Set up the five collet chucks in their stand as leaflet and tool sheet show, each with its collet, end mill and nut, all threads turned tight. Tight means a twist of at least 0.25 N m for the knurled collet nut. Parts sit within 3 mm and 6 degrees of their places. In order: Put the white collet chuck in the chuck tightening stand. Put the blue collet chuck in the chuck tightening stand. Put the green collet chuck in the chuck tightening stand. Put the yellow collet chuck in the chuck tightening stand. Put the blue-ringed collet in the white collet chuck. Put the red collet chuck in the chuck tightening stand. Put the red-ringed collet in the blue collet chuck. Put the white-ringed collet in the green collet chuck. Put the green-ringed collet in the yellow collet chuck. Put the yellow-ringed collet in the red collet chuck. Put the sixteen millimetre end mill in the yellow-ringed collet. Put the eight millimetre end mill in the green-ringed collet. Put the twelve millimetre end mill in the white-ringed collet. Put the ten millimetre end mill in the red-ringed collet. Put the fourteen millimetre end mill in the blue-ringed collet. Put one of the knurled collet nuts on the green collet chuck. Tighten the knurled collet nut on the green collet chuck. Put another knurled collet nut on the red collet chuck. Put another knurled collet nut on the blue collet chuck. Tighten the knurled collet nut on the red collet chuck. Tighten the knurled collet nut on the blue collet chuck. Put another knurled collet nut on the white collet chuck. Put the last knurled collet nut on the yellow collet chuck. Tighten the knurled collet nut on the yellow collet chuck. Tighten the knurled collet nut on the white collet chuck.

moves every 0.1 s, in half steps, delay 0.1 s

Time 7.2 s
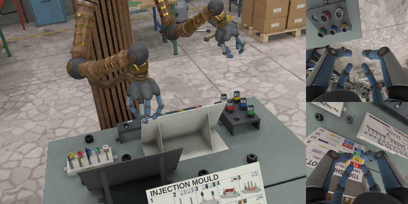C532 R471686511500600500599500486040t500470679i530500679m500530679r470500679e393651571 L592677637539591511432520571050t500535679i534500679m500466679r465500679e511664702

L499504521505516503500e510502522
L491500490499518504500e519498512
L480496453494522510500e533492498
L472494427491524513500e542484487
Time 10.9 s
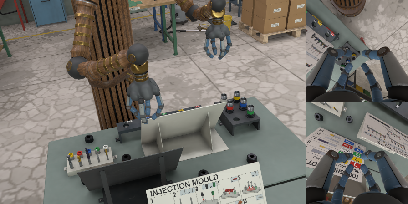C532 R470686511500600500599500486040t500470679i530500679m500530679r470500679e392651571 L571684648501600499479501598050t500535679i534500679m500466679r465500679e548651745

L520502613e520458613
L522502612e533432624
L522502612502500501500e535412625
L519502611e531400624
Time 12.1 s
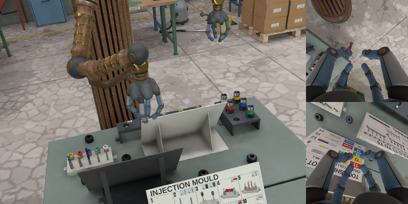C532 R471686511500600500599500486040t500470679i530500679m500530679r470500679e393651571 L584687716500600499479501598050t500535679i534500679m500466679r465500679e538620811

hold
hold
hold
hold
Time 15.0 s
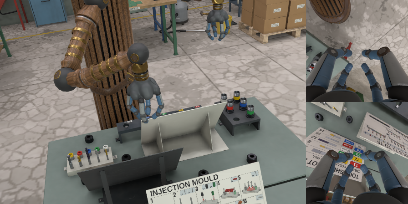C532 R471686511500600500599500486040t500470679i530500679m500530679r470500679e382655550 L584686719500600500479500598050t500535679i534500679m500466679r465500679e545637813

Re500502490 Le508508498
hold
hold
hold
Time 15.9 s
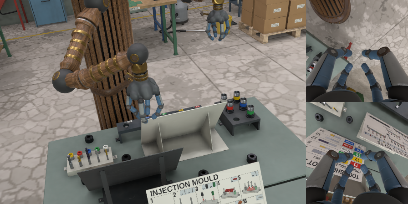C532 R469686511500600500599500485040t500470679i530500679m500530679r470500679e380655548 L585687718500600500479500598050t500535679i534500679m500466679r465500679e547639813

B506509459
B507511449
B509512442
B510514435
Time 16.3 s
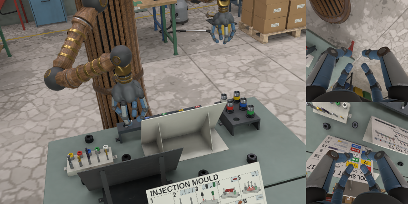C532 R451686509500600500596500474040t500470679i530500679m500530679r470500679e367655557 L591687701500600500491500600050t500535679i534500679m500466679r465500679e564639800

B511515428
B511516424
B511516423
B511516423
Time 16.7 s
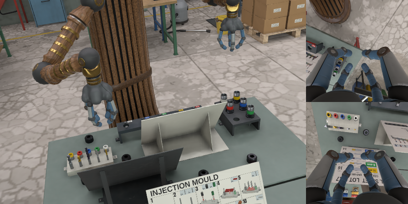C532 R419686512500600500589500454040t500470679i530500679m500530679r470500679e347655577 L596687670500600500513500599050t500535679i534500679m500466679r465500679e591639772

L499498502 B511515424
B511515428
B510514433
B509513440
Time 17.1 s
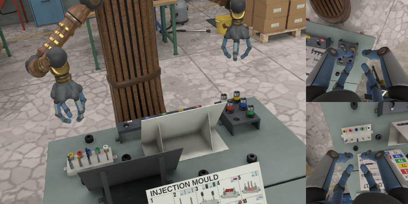C532 R386686523500600500576500435040t500470679i530500679m500530679r470500679e331655602 L595687637500600500535500594050t500535679i534500679m500466679r465500679e613639737

B508511448
B506509458
B504506468
B503504480
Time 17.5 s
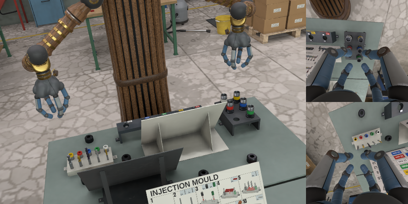C532 R365686535500600500564500424040t500470679i530500679m500530679r470500679e323655622 L589687613500600500549500587050t500535679i534500679m500466679r465500679e623639709

B501502491
hold
hold
hold
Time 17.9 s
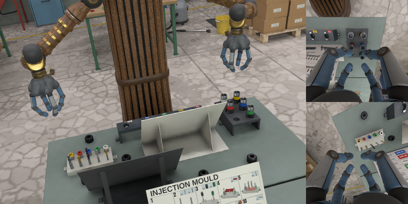C532 R360686538500600500562500421040t500470679i530500679m500530679r470500679e321655627 L587687608500600500553500585050t500535679i534500679m500466679r465500679e625639703

hold
L492528508e508480506
L483556515e517458512
L479574522e512468514
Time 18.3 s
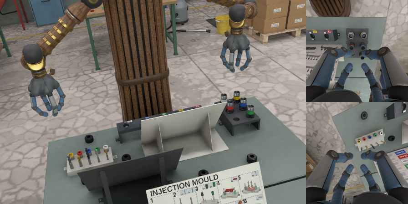C532 R360686538500600500562500421040t500470679i530500679m500530679r470500679e321655627 L586689609500600500553500585050t500535679i534500679m500466679r465500679e625637704

L475582525e494506518
L473586525
L473584523
L475580523
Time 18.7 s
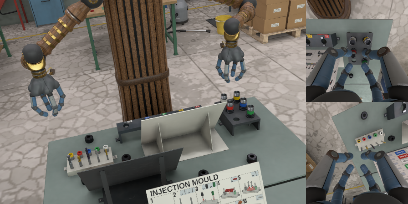C532 R360686538500600500562500421040t500470679i530500679m500530679r470500679e321655627 L581707613500600500553500585050t500535679i534500679m500466679r465500679e625637708

L476574520
L483558516
L488540511
L494522508
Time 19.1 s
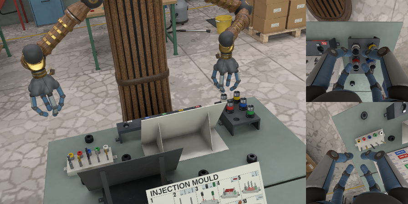C532 R360686538500600500562500421040t500470679i530500679m500530679r470500679e321655627 L576723617500600500553500585050t500535679i534500679m500466679r465500679e620644711

L495510505
L499504504
hold
hold
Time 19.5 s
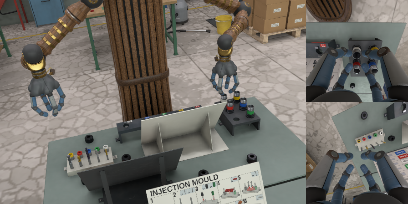C532 R360686538500600500562500421040t500470679i530500679m500530679r470500679e321655627 L575726618500600500553500585050t500535679i534500679m500466679r465500679e619645712

hold
hold
hold
L500500500
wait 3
L499524502500508502500t500499500i498500499m500502499r502500499
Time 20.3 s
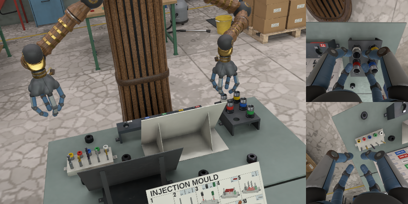C532 R360686538500600500562500421040t500470679i530500679m500530679r470500679e321655627 L575726618500600500553500585050t500535679i534500679m500466679r465500679e619645711

L498546500500514502500t500494498i490500496m500510496r510500496
L500550500500512500500t500496500i495500500m500505500r505500500
L500542502500510500500t500492501i492500501m500508501r508500501
L500524502t500498500i498500500m500502500r502500500
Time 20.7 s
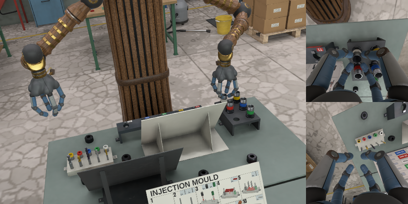C532 R360686538500600500562500421040t500470679i530500679m500530679r470500679e321655627 L575734617500600501559500581039t500530678i528500677m500472677r472500677e619647710

Lt500487494i482500491m500518491r518500491
Lt500481488i471500481m500528482r528500482
Lt500485492i477500487m500521488r521500488
hold
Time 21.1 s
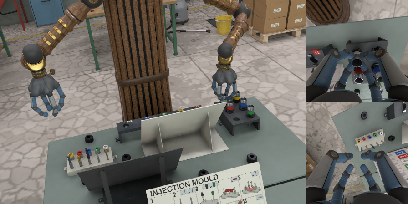C532 R360686538500600500562500421040t500470679i530500679m500530679r470500679e321655627 L575738617499600501561500580029t500525677i525500677m500477676r477500676e619647710

Lt500487493m501519489
L500490502
L500480502i479501488
L500456502
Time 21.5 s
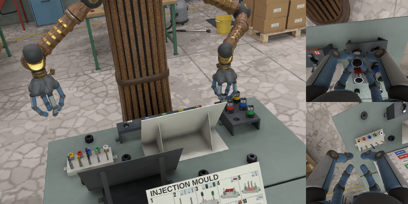C532 R360686538500600500562500421040t500470679i530500679m500530679r470500679e321655627 L575737617500600500561500580029t500525677i525500677m499477676r477500676e619647710

L499432502
L499406502t500484491i475501485m501522486r523499486
L492396500t500482490i472501483m502526484r526499484
L463410493t500480488i469501480m502529481r530499481
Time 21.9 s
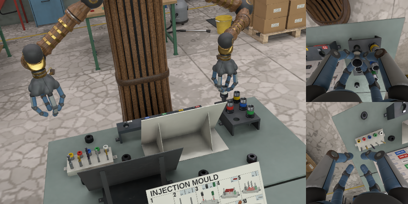C532 R360686538500600500562500421040t500470679i530500679m500530679r470500679e321655627 L575721617500600500560500580028t500525677i525500676m499477676r477500676e622642710

L433434486
L410462479r529499481
L401484475m501528482
L397496476
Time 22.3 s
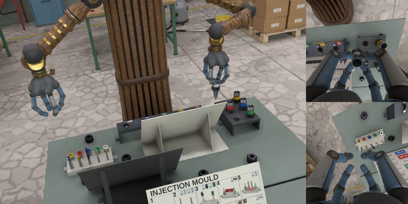C532 R360686538500600500562500421040t500470679i530500679m500530679r470500679e321655627 L560709614500600500560500580028t500525676i524500676m500478676r477500676e623642699

L396498478
L396500478
L398500478
L398500478
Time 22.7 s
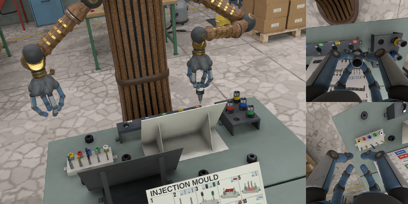C532 R360686538500600500562500421040t500470679i530500679m500530679r470500679e321655627 L537710608500600501560499580028t500525676i524500676m500478676r477500676e617653677

L397498476
L398498478
L398498478
L398498478
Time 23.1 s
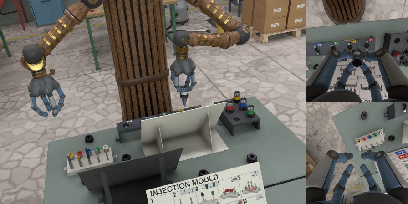C532 R360686538500600500562500421040t500470679i530500679m500530679r470500679e321655627 L514710603500600501561499580028t500525676i524500676m500478676r477500676e604662656

L400498477
L400500477
L400500477
L400498479
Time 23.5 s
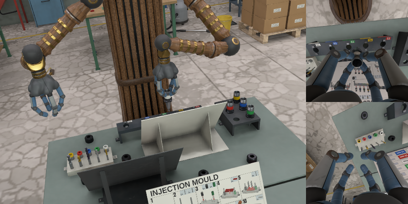C532 R360686538500600500562500421040t500470679i530500679m500530679r470500679e321655627 L492711597500600502561499580028t500525676i524500676m500478676r477500676e586669638

L400498477497500503500e433478414
L400498477e450438389
L401496475e448418381
L399496476e436416390
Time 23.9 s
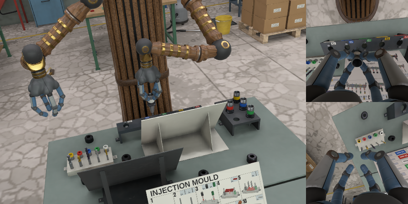C532 R360686538500600500562500421040t500470679i530500679m500530679r470500679e321655627 L469712592501600501560499580028t500525676i524500676m500478676r477500676e570665619

L399496476e422442418
L401496475e413474447
L406496478e411488464
L421494482i469502480m502528482e423490474
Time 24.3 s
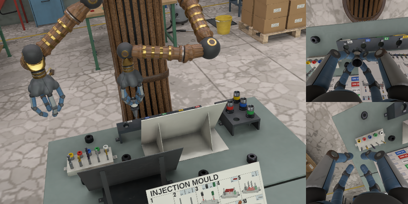C532 R360686538500600500562500421040t500470679i530500679m500530679r470500679e321655627 L447713586501600501560499580028t500525676i524500676m500478676r477500676e552654600

L439494486e442490481
L462496489
L482496492
hold
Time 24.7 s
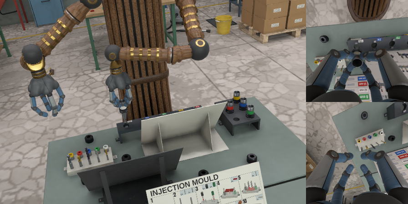C532 R360686538500600500562500421040t500470679i530500679m500530679r470500679e321655627 L434713584500600501560499580028t500525676i524500676m500478676r477500676e538652596

hold
hold
hold
hold
